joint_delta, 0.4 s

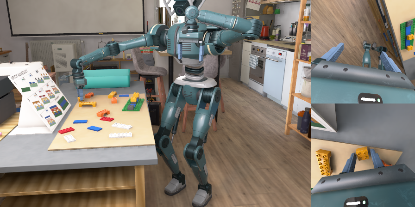R joints 75 40 -85 46 -94 79 -152, 585 -403 29, 0 2 -100, -39 -92 -2, 44. L joints 113 60 -90 110 -72 104 -128, 402 272 302, 1 -1 -100, 0 -100 1, 110. Torso joints 386. Base. Camera 1563 1039 487, -73 -62 -29, -65 76 -2

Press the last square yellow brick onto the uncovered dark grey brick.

R498498500497500497499500 B500500500
